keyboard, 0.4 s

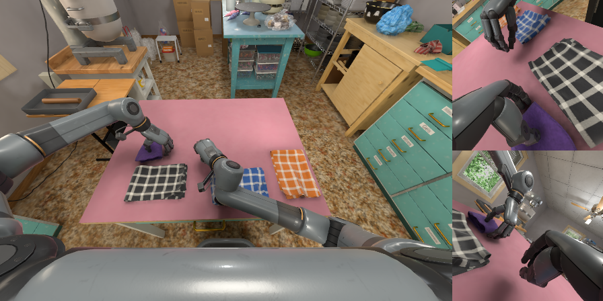R -104 515 353, -27 85 44, -46 -52 72, 6, tips 17 35 123, 25 59 125, 6 58 125, -14 59 121. L -304 549 391, -34 94 -5, -94 -35 -7, 52, tips 17 -13 124, 27 -81 125, 6 -81 125, -16 -81 121. Base. Head 0 54. Camera 695, 0 81 58, 100 0 0

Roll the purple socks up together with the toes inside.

L> a3 r1 l1 z8 thumb 1 6 0 index 0 -4 0 middle 0 -3 0 ring 0 -4 0
